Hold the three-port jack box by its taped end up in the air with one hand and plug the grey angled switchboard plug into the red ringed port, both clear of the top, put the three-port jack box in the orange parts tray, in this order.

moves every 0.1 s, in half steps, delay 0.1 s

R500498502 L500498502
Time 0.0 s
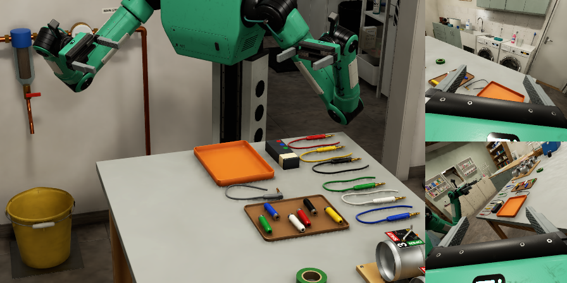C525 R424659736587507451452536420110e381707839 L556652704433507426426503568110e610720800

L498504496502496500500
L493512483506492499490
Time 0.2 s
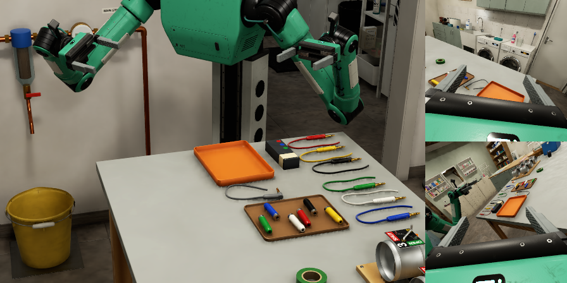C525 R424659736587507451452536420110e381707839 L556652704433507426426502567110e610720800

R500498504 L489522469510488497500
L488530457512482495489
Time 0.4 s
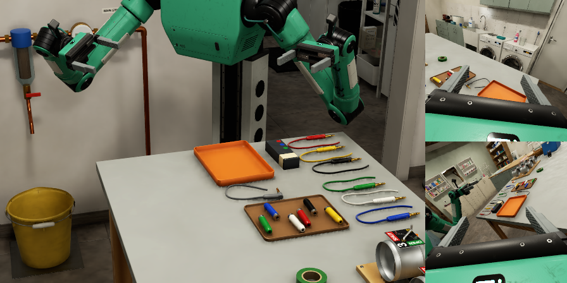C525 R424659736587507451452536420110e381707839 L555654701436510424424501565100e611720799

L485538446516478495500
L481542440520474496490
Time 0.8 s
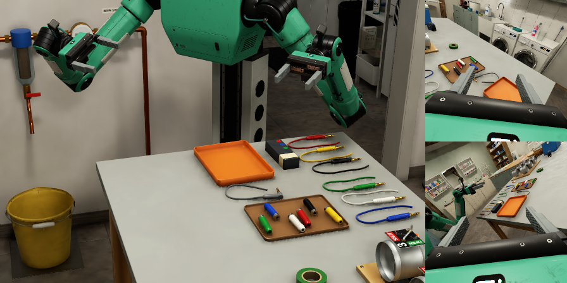C525 R424659736587507451452536420110e381707839 L551663689450523417414496551079e611719791

L481546438523472494500
L483546438523472494490
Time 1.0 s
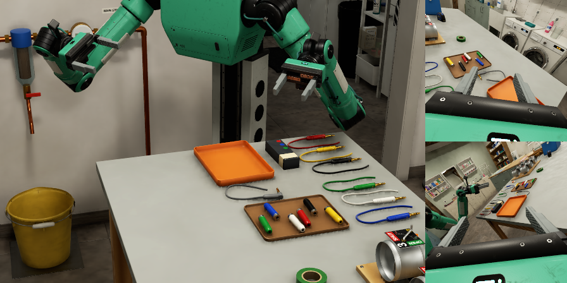C525 R424659736587507451452536420110e381707839 L549669682459530414409495542068e609718784

L483548438523472494500
L481548438523472494489
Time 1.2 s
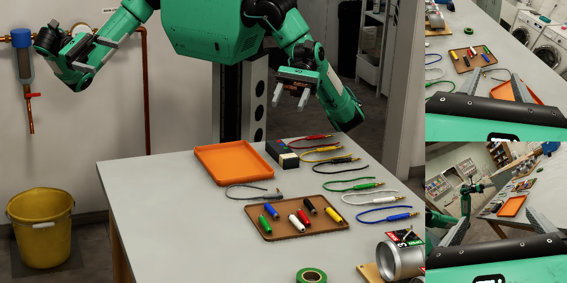C525 R424659736587507451452536420110e381707839 L547674674469539413405494532058e607717776

L481548438521472494500
L483550438521472494490
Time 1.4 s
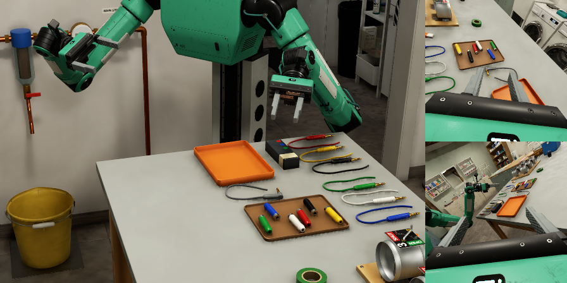C525 R424659736587507451452536420110e381707839 L545680667479546414402494521047e603716768

L483554440521474494500e470480433
L483558442521474494489e510444429
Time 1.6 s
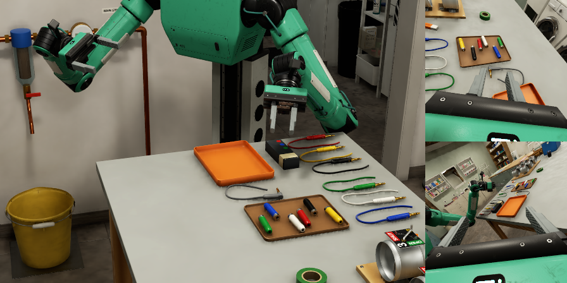C525 R424659736587507451452536420110e381707839 L543686660489554416401495510037e599715760

L488560449518476496500e532426434
L502500500500500502500
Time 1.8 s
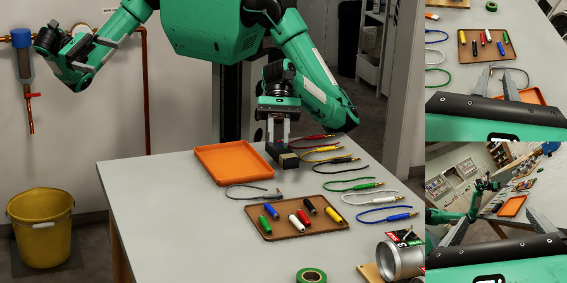C525 R423659736587506451453536420110e381707839 L541690657494557418400496504026e599712754

R504498500
hold
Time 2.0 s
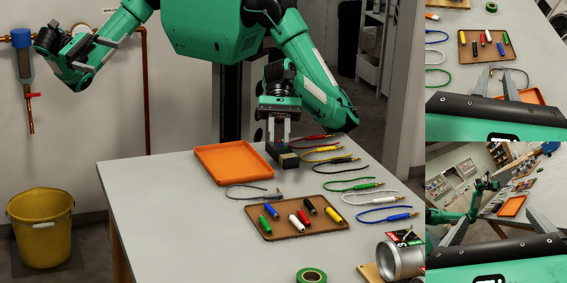C525 R424658736587507451452536420110e381707839 L541691656494558419400496504026e598712754

L500498504
hold
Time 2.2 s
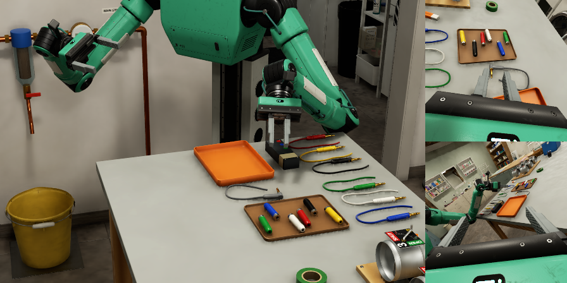C525 R424659736587507451452536420110e381707839 L541691656494558419400496504026e598712755

hold
Le504492498
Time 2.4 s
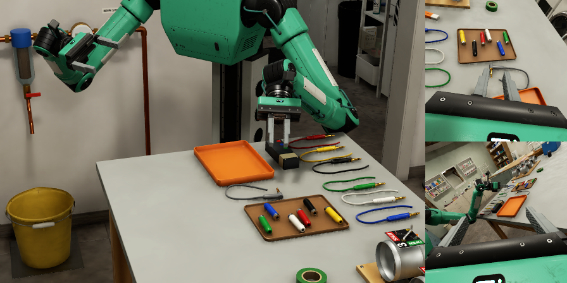C525 R424659736587507451452536420110e381707839 L541691656494558419400496504026e598712755

R500500502e504494502 Le510484501
R500500502e506490505 L500498502e518472504
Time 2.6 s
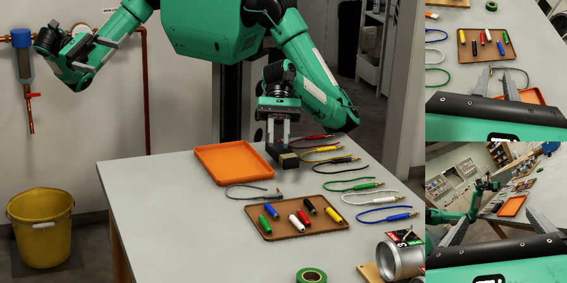C525 R424659736587507451452536420110e381707839 L541691656494558419400496504026e599712755

Re507486507 Le524462506
Re509482509 Le532450507
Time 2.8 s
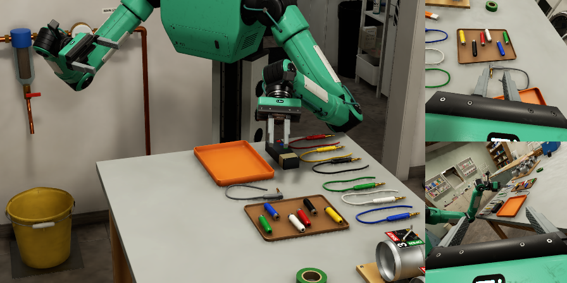C525 R424659736587507451452536420110e381706840 L541692656494558419400496504026e601709755

Re511478511 L500498502e538436505
Re511476511 Le542424502
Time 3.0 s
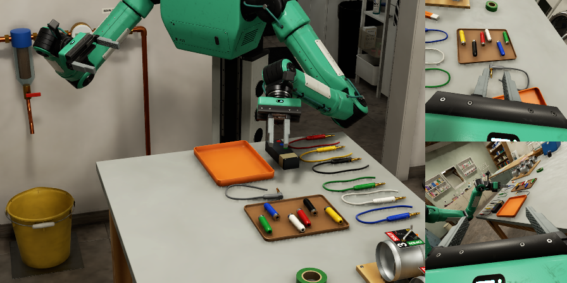C525 R424659736587507451452536420110e382704841 L541691656494558419400496504026e604704756

Re511476511 L500496502e547414496
Re511476509 Le547406490
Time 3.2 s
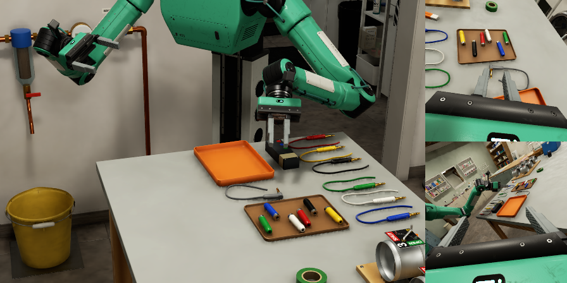C525 R424659736587507451452536420110e383701842 L541692656494558419400496504026e609696757

Re511476509 L498496502e546400482
Re507478507 Le540398477
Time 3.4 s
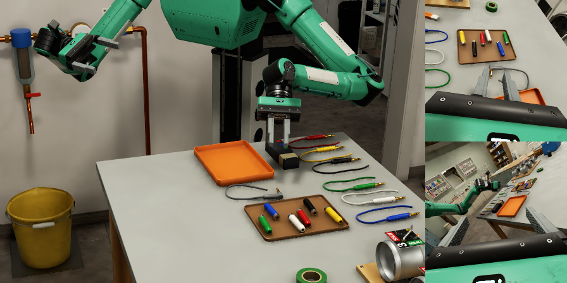C525 R424659736587507451452536420110e384699844 L541692656494558419400496504026e614686756

R500498502e506482505 Le534406475
R500496502e504488502 L500496502e522426478
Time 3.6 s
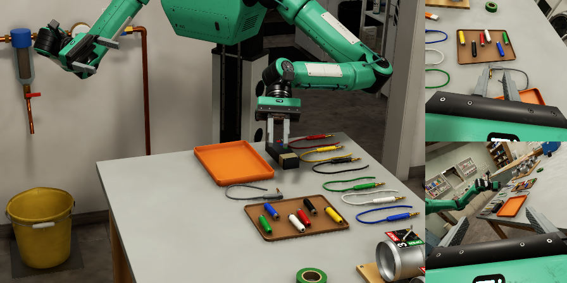C525 R424659736587507451452536420110e385696845 L541692656494558419400496504026e619674754

R500496504e502494498 Le509458487
hold
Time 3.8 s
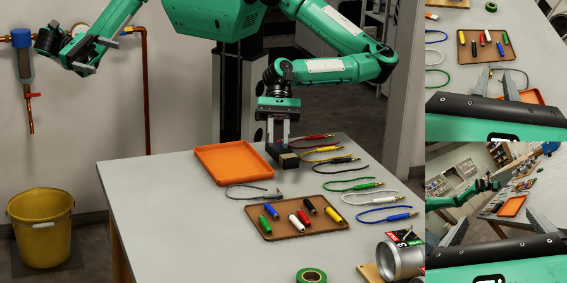C525 R424659736587507451452536420110e386695845 L541692656494558419400496504026e622666752

L500496504
hold
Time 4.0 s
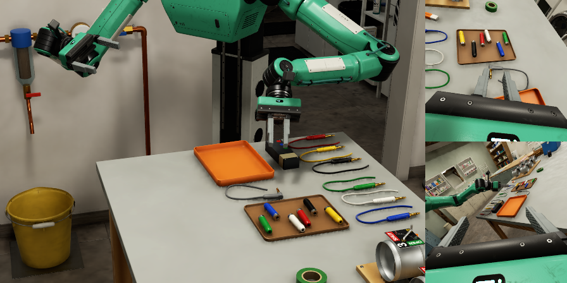C525 R424659736587507451452536420110e386695846 L541692656494559419400496504026e623664751

hold
L500500502500500498492
L501514494504496498500
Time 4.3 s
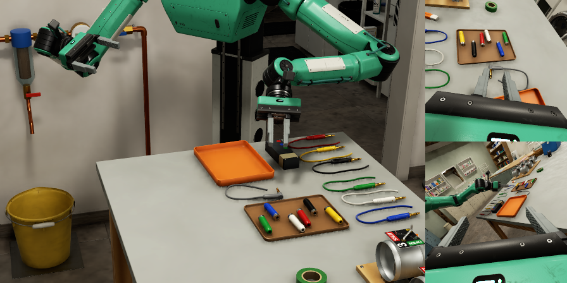C525 R424659736587507451452536420110e386695845 L541691656494559419400496504026e623664751

L502530482508492499500
L500544472514488497500
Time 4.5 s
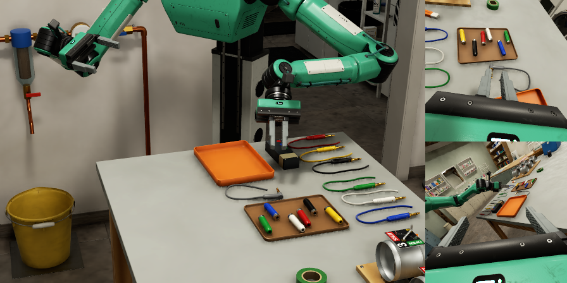C525 R424658736587507451452536420110e386695845 L541694655496561420400496502018e622665751

L501554468518488498500
L501550470516488497500
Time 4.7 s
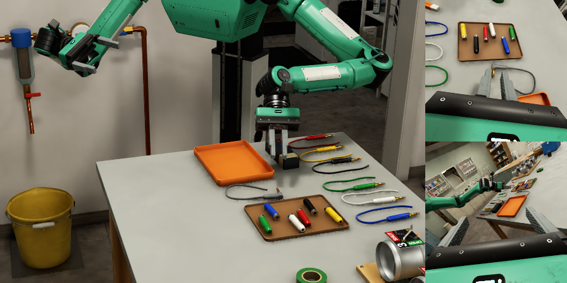C525 R424659736587507451452536420110e386695845 L541700651500565424400498498018e617669749

L502544476514490497500
R500498504 L502532482510492497500
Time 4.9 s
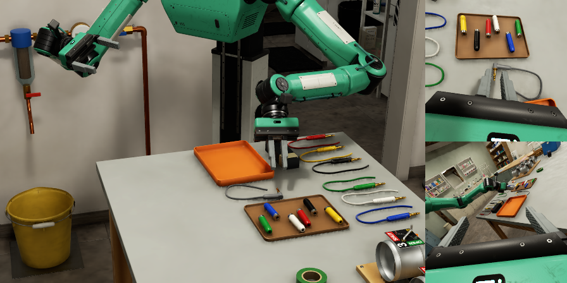C525 R424659736587507451452536420110e386695845 L541705648504570428400499493018e613672746

L501522488506494499500
L500510496
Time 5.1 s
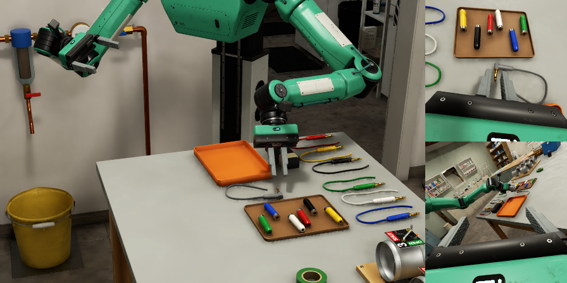C525 R424659736587507451452536420110e386695845 L541709646507572431400500490018e609675745

L500500502502498500500
L500496502
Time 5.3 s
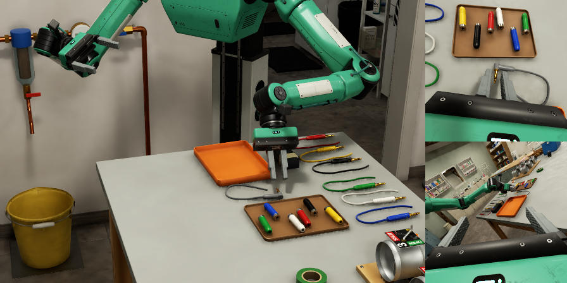C525 R424659736587507451452536420110e386695845 L541710645507573432401500490018e608676744

hold
L500498502
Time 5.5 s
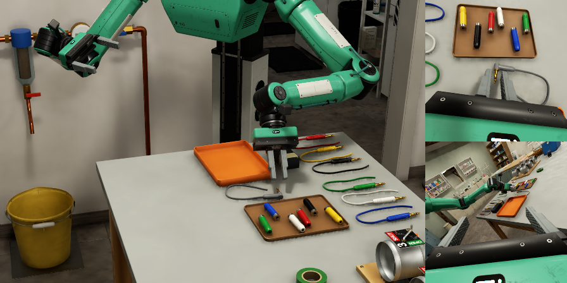C525 R424659736587507451452536420110e386695846 L541710645508573432401500489018e607676744

L500504500
L498512498
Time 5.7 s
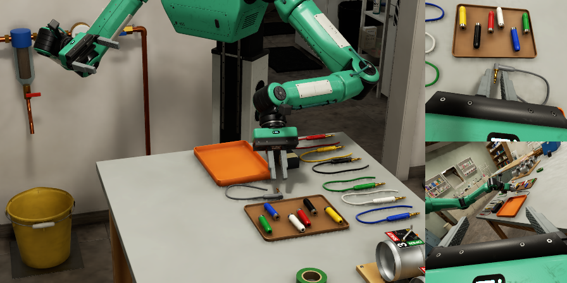C525 R424659736587507451452536420110e386695845 L541710645508573432401500489018e607676744

L498518498
L498520496
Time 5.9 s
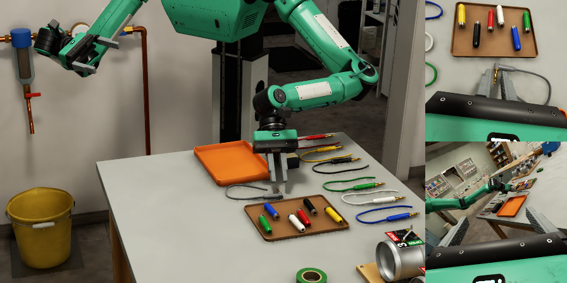C525 R424659736587507451452536420110e386695845 L541712644507573432401500489018e607676744

L498520498
L498514500
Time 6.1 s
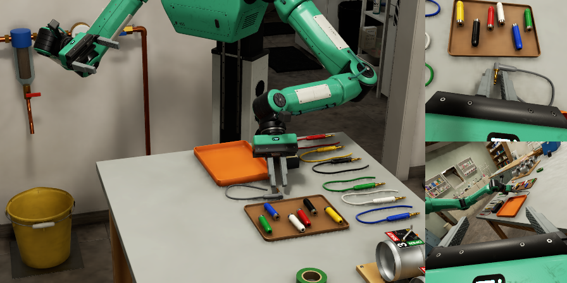C525 R424659736587507451452536420110e386695845 L541715644508573432401500489018e606677744

L500510500
L502506500
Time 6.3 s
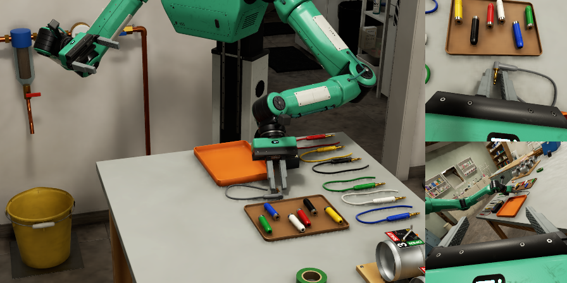C525 R424659736587507451452536420110e386695845 L541717643507573432401500489018e605678744

hold
L500498502
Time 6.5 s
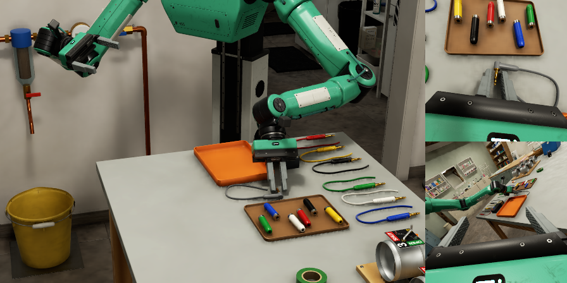C525 R424659736587507451452536420110e386695845 L541717643507573432401500489018e605678744

L500496502498500500482
hold
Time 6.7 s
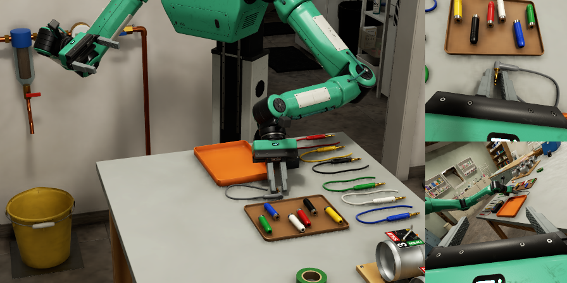C525 R424659736587507451452536420110e386695845 L541718643507573432401500489018e605679744

L500496502500500500500
hold
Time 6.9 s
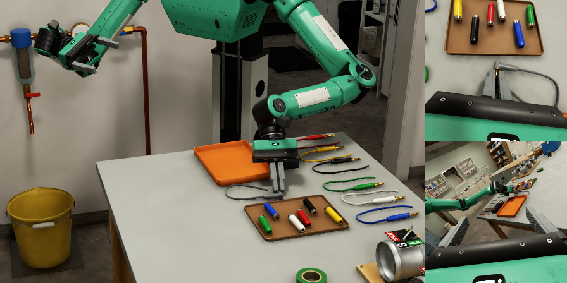C525 R424659736587507451452536420110e386695845 L541717643507573432401500489005e605679745

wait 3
L500496504
L499494506
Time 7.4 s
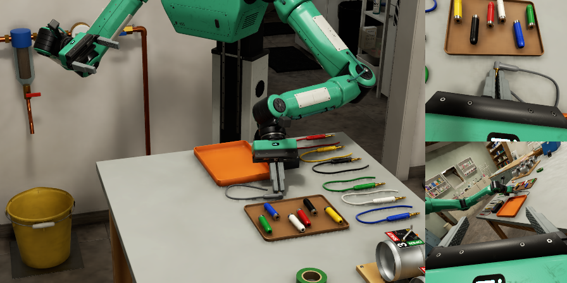C525 R424659736587507451452536420110e386695845 L541717643507573432401500489005e605679744

hold
hold
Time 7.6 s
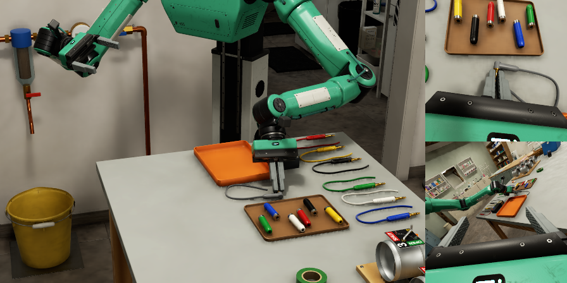C525 R424659736587507451452536420110e386695845 L541717643507573432401500489005e605678744

hold
R500496498496498504500 L492478505500504502500
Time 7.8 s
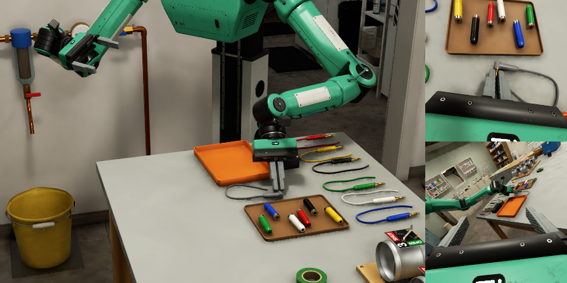C525 R424659736587507451452536420110e386695845 L541717643507573432401500489005e605678745

R501492492491498507494 L483458509502508502500
R501488486487498511500 L477440510504512502500
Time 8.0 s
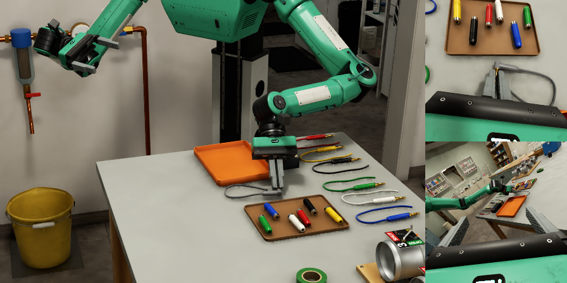C525 R424658735587507452452533419110e386695845 L540714644506573432400499491005e606678744

R502488480485496515487 L469428513504516504500
R502484476480496518500 L456416516503520506500
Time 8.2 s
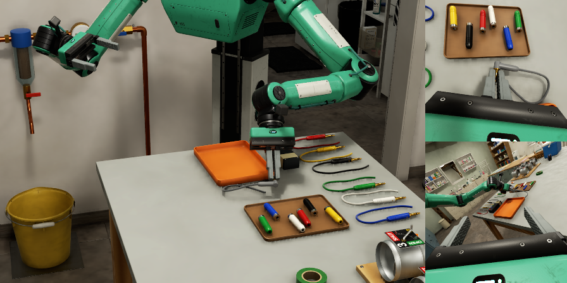C525 R424657733587509452452527417097e386694843 L537708645502574433400499496005e606676743

R502482472478496518494 L446414519505526508500
R500482472476494520500 L440424523507530511500
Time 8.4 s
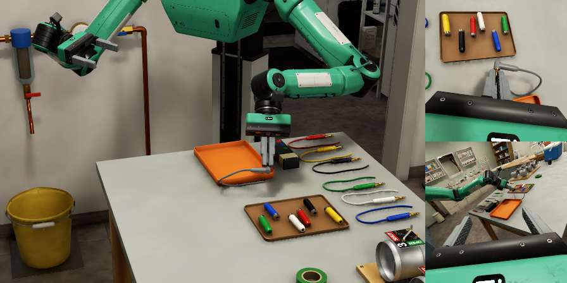C525 R424656730588511453452517414091e385692839 L532699646494575434400496504005e607673741

R501482470476494520494 L434436524509534511500
R503480470476494520500 L432448524509534511500
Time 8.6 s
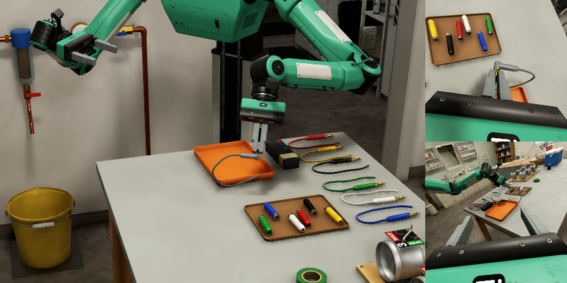C525 R424654726588513454453506412085e385689835 L525691648484577438402492516005e607670739

R503482470476496522494 L431456526507534511500
R503482470476496522500 L431462526507534513500
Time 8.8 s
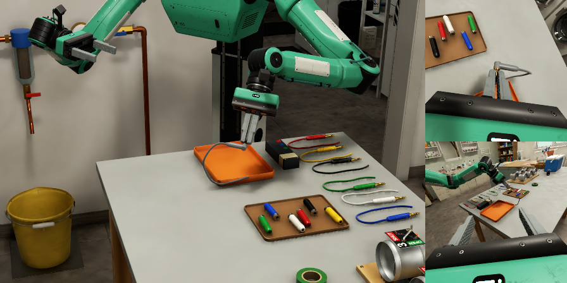C525 R425652722588516455455494411079e385686830 L518686651473578443405488528005e605669736

R502482472476494520493 L433460526507534513500
R501482470476494520500 L435460527507536511500
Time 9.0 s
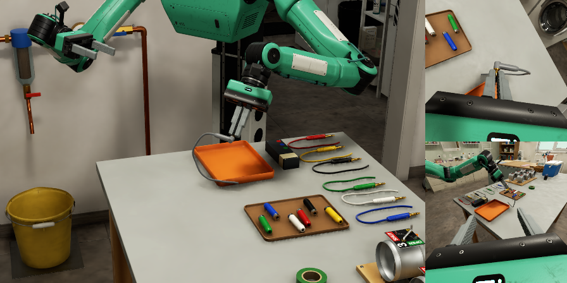C525 R425650719587519455458483411072e385684826 L511682653463578449410483539005e603668734

R501482470476496520494 L435460529507534511500
R501482470476496522500 L433462528509534511500
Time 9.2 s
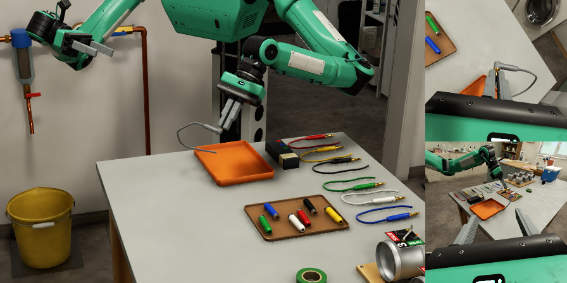C525 R425649715587521455461472412066e385681823 L504678656454578457416478550005e600668732

R501482470476496522494 L435462529509534511500
R501480470476494520500 L435460529507534511500
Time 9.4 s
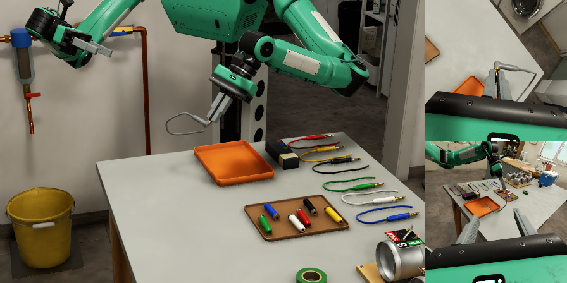C525 R426647712585524454466461415060e386678819 L496674658446577466424473559005e596668730

R503480470476494520494 L437458529507534513500
R503480470476496520500 L437458531509534513500
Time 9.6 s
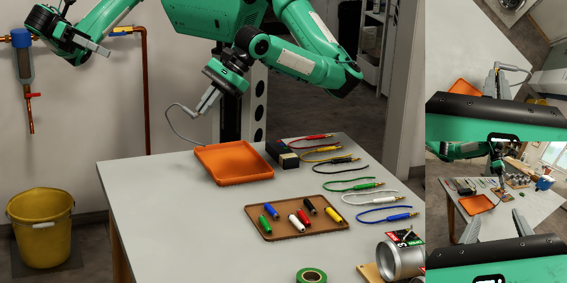C525 R426645708585526454471451418054e386675816 L489670661439575475434468568005e591668727

R501482470476496520493 L437460531509534511500
R501482470478496522500 L437460531507534511500
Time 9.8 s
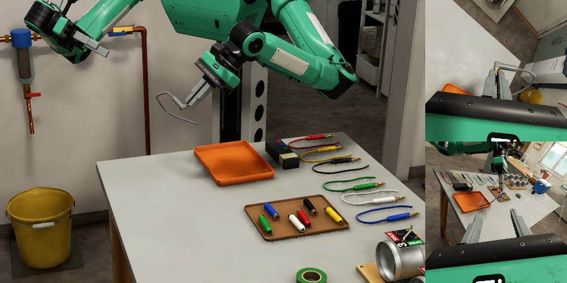C525 R426643704583529453476442422047e386671813 L483666664433573486444463574005e586668724

R501480470476494522494 L437458529507534511500
R505482468476494520500e517472467 L439460529507534511500
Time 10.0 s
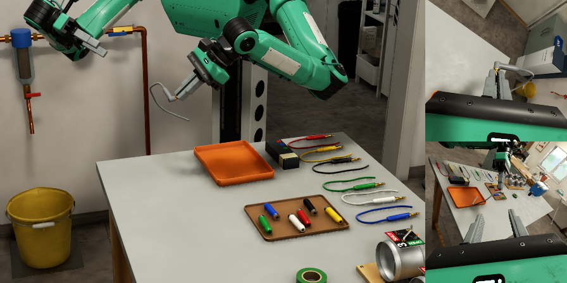C525 R426641700582532452483434427041e387668810 L476662667429571497456459580005e580667721

R507484466476496520494 L439460531507534511500
R511486463478496520500 L441458531507532511500
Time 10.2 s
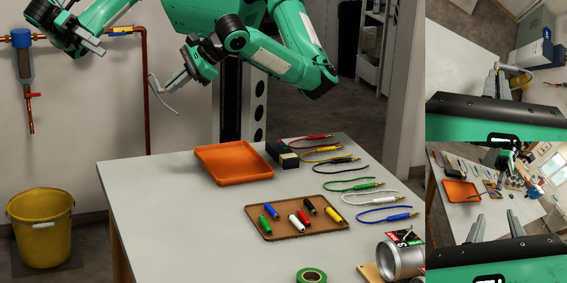C525 R427640696581533451490426433035e388665806 L469658670427568508468455584005e573666719

R517490461480496518495 L443458529507532511500e421488481
R527498462483496515500 L448464526507530511500
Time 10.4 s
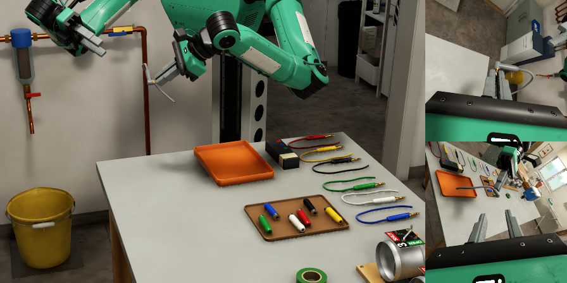C525 R428639692579535450497421439030e390662803 L463653673426565519480452585005e566665716

R537508465489498509500 L452468524507526509500
R539512471494500503500 L462472521505520506500
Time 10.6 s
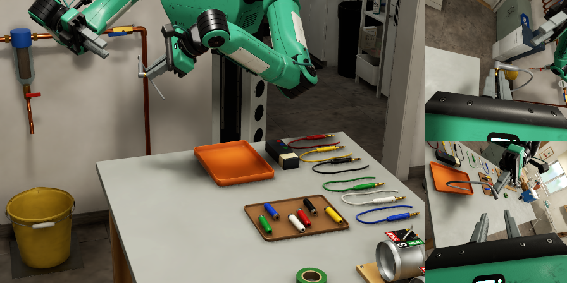C525 R432639687578536449501417444030e392660800 L457650675426561529491449586005e558664715

R534512481498500502500 L470476518503516506500
R525508488 L477480516502514504500
